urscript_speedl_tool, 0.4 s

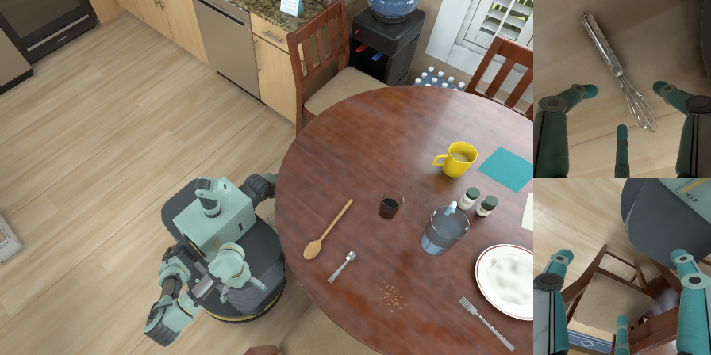R -193 1297 389, 0 100 0, 70 0 71, 142, tips 0 -82 147, 71 41 147, -71 41 147. L -60 2131 1005, 2 100 -7, -60 -5 -80, 86, tips 0 57 146, 41 -24 146, -43 -25 147. Camera 2221, -7 84 53, 100 8 0

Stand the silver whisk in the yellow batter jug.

speedl(in_tool([0.000, 0.000, 0.000, 0.00, 0.00, 0.00]), a=5) # right
rq_move(0) # right
set_thumb([0.000, 0.000, 0.000]) # right
set_index([0.000, 0.000, 0.000]) # right
set_middle([0.000, 0.000, 0.000]) # right
speedl(in_tool([0.103, -0.003, 0.036, 0.08, -0.08, -0.05]), a=5) # left
rq_move(158) # left
set_thumb([0.000, -0.037, -0.012]) # left
set_index([-0.017, 0.010, -0.024]) # left
set_middle([0.032, 0.019, -0.037]) # left
